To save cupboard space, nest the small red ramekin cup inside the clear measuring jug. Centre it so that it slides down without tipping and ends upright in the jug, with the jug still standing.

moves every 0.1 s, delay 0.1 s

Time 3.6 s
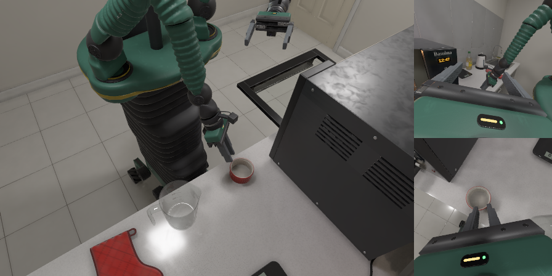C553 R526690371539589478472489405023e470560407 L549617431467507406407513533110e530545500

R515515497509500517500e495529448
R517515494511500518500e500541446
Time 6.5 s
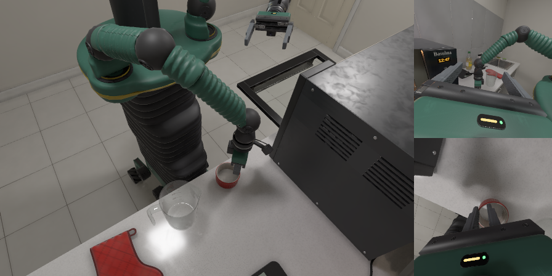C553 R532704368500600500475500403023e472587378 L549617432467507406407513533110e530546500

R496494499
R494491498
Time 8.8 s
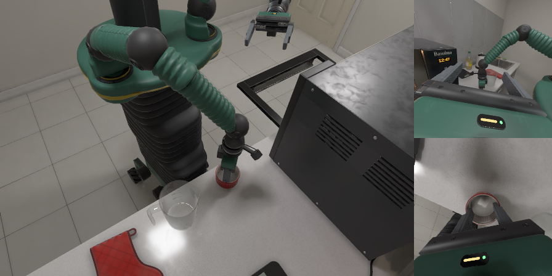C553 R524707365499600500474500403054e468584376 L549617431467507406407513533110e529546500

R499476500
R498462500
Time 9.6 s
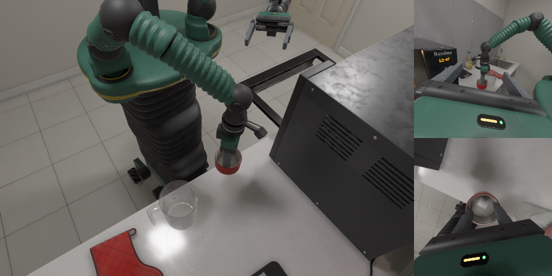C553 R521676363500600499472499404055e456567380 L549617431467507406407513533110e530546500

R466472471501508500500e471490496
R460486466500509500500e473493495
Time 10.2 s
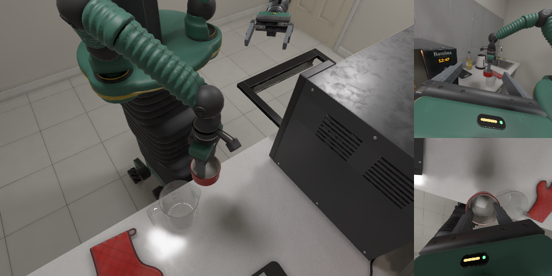C553 R501665344500600500456500410055e438561377 L549617431467507406407513533110e530546500

R463501469500509500500e478507490
R470500475499506500500
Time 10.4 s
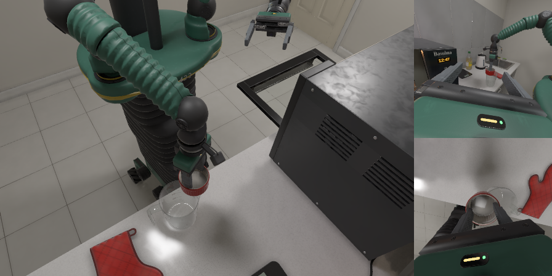C553 R492665336501600500450500413055e433563375 L549617431467507406407513533110e530546500

R479499484499504501500
R490498493
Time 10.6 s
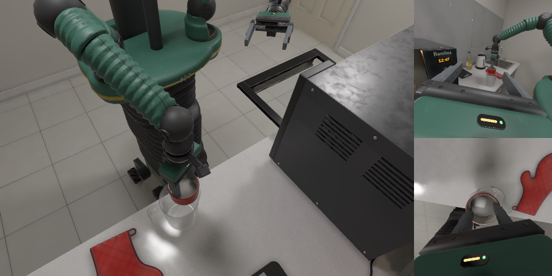C553 R486666330501600500446500416055e429564374 L549617431467507406407513533110e529546500

R497498499500501500500
hold
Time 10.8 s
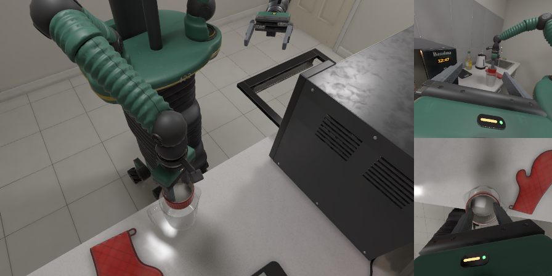C553 R483666328500600500444500417055e428564373 L549617431467507406407513533110e529546500

hold
hold
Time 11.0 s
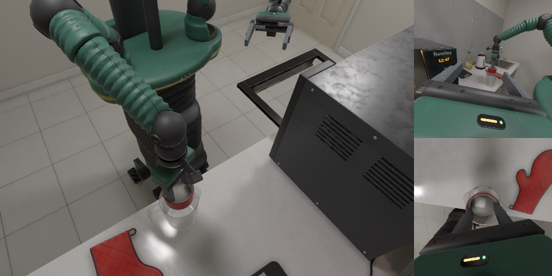C553 R483666328500600500444500417055e428564373 L549617431467507406407513533110e529546500

hold
hold
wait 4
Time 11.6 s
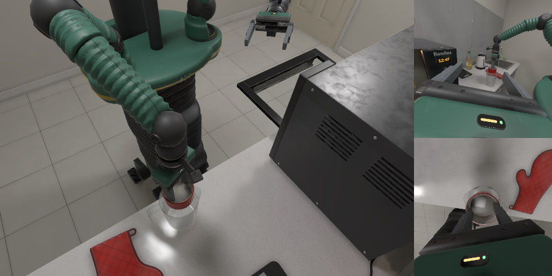C553 R483666328500600500444500417055e428564373 L549617431467507406407513533110e529546500

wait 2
R498507501
R497517501
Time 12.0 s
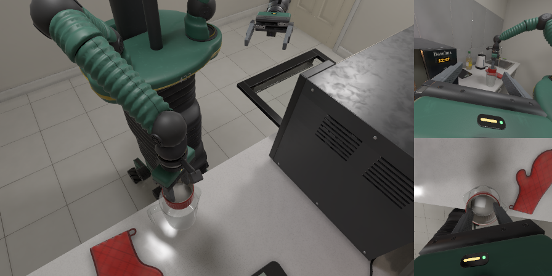C553 R483666328500600500444500417055e428564373 L549617431467507406407513533110e529546500

R497528500
R498537500500499501500
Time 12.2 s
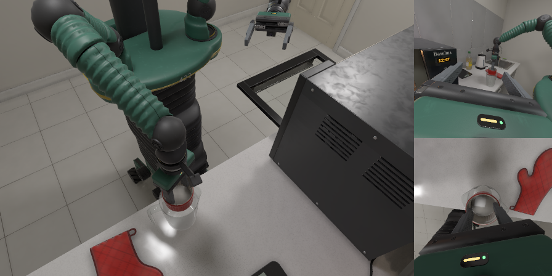C553 R483671328500600500444500417055e428565372 L549617431467507406407513533110e529546500

R499543501
R499544501
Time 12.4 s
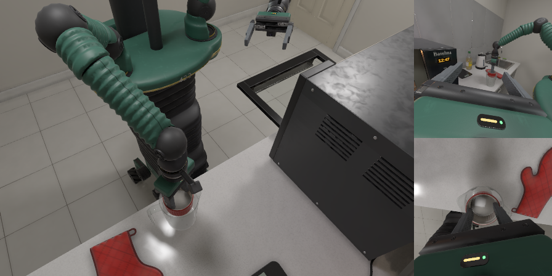C553 R483680328499600500444500417055e430569369 L549617431468507406407513533110e529546500

R499542501
R499538501
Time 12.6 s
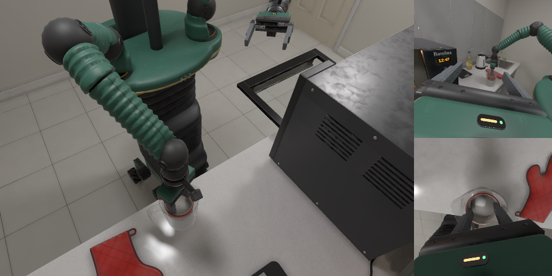C553 R483690328499600500445500417055e431574366 L549617431468507406407513533110e529546500

R499530501
R499521501
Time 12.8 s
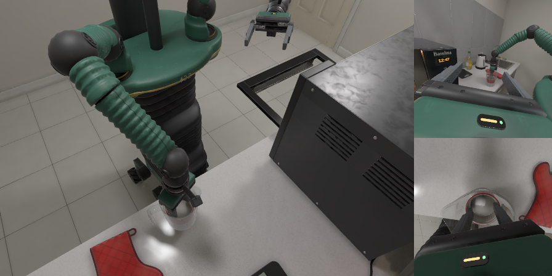C553 R483699328499600500445500417055e433579363 L549617431468507406407513533110e529546500

R500514501
R499510501
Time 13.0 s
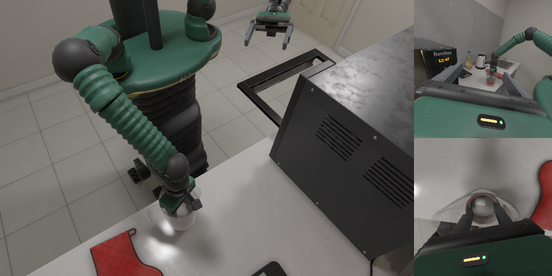C553 R483703328499600500445500417055e434582361 L549617431468507406407513533110e529546500

R499505501
hold
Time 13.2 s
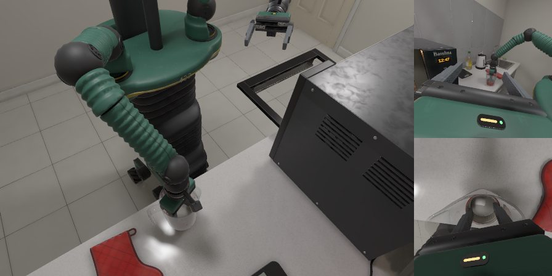C553 R483705328499600500445500417055e435584361 L549617431467507406407513533110e529546500

hold
hold
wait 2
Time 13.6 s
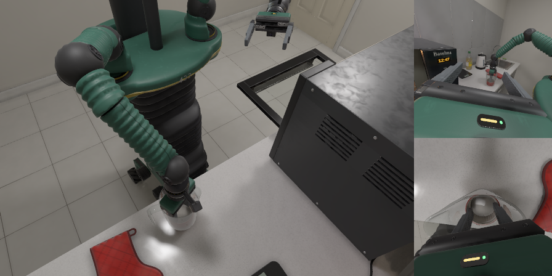C553 R483706328499600500445500417055e435584361 L549617431467507406407513533110e529546500

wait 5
R499496501500500500490
R499495501500500499490
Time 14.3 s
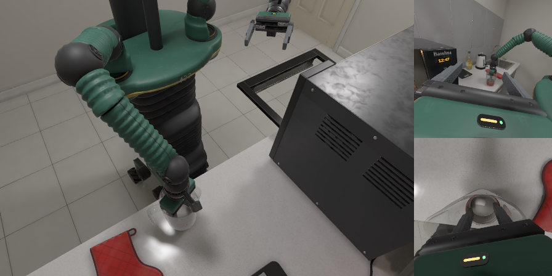C553 R483705328499600500445500417054e435584361 L549617431467507406407513533110e529546500

R500495501500500499490
R500493501500500500495
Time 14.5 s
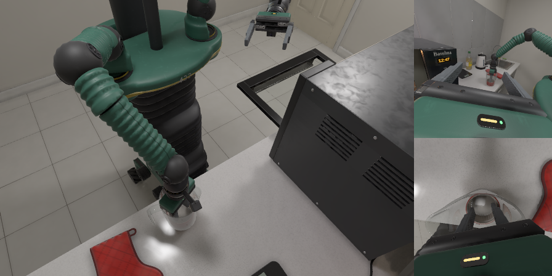C553 R483705328500600500444500417045e434584361 L549617431467507406407513533110e529546500

R499484500
R499474500
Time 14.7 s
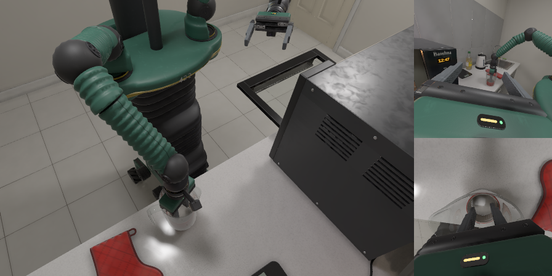C553 R483703328500600500444500417040e434583361 L549617431467507406407513533110e529546500

R499461501
R499450502
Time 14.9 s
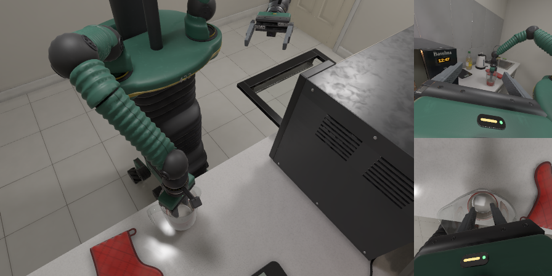C553 R483697328500600500444500417040e433580362 L549617431467507406407513533110e529546500

R498445502
R499447501e494475517
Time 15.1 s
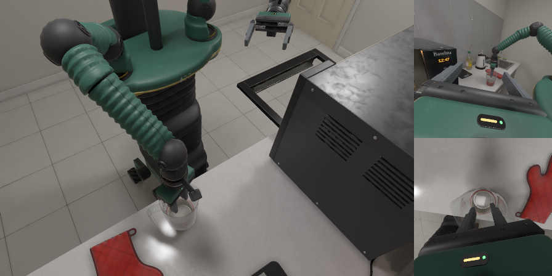C553 R483686328500600499444499417040e431574365 L549617431467507406407513533110e529546500

R500458501
R500471500
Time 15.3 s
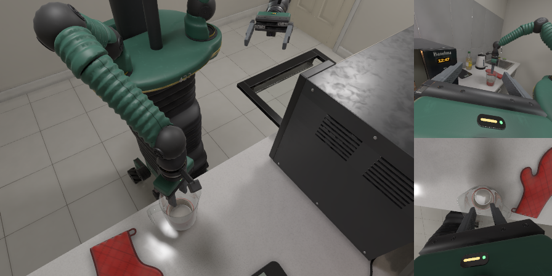C553 R483675328500600499445499417040e429569369 L549616431467507406407513533110e530546500

R499485500
hold
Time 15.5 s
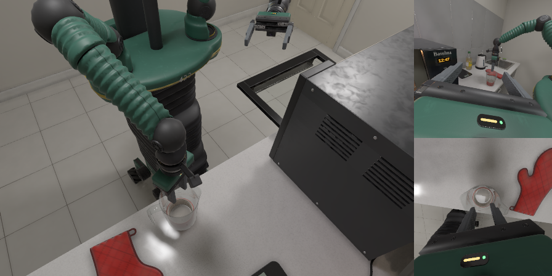C553 R483671328500600499445499417040e428566371 L549617431467507406407513533110e530546500

hold
hold
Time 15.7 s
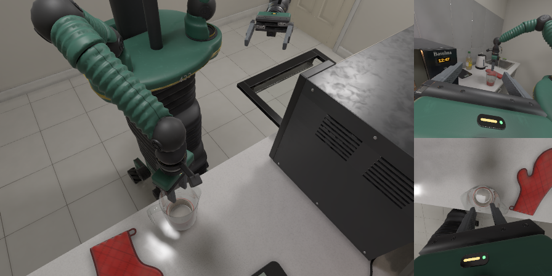C553 R483670328500600500445500417040e428566372 L549617431467507406407513533110e530546500

hold
hold
R497494505496500498540
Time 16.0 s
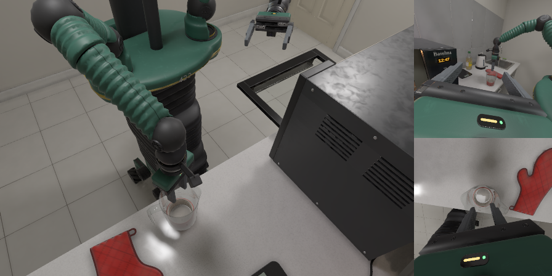C553 R483670328500600500445500417040e428566371 L549617431467507406407513533110e530546500

R495488509491500495540
R491481515486500493540
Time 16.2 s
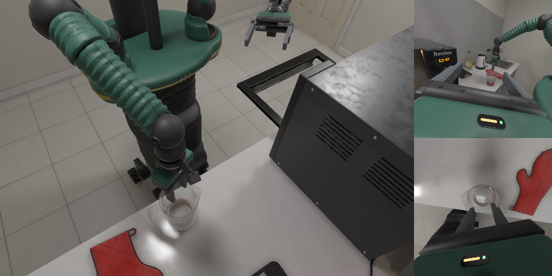C553 R482669329502600496445498417051e427564373 L549617431467507406407513533110e530546500

R489477521483500491540
R489475523482500490538
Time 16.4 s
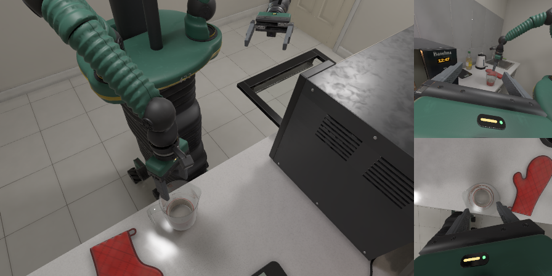C553 R480665332507599485444492417080e424557380 L549617431467507406407513533110e530546500

R489476521483500490500
R492482517487500493500
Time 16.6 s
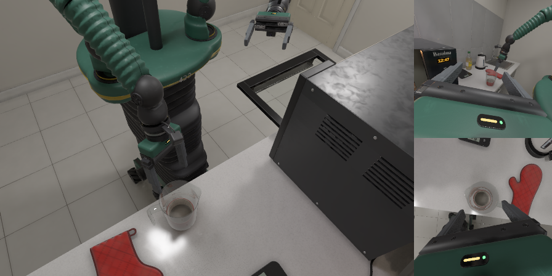C553 R478660337515595472443485419108e422548393 L549616431467507406407513533110e530546500

R494488511491500495500
R497494504
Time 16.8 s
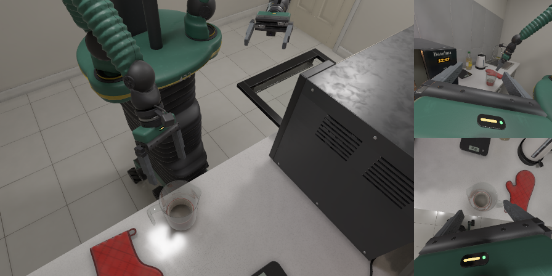C553 R476657340519591463442480421110e423543405 L549616432467507406407513533110e530546500

hold
hold
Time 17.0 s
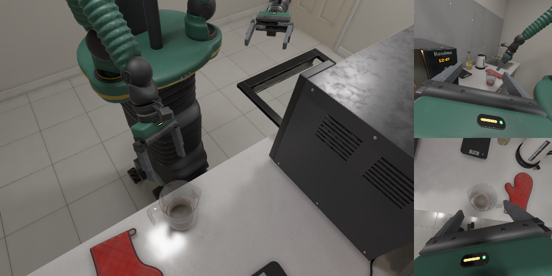C553 R476656341521590461442479421110e423541410 L549617431467507406407513533110e530546500

R498499500500500500500
hold
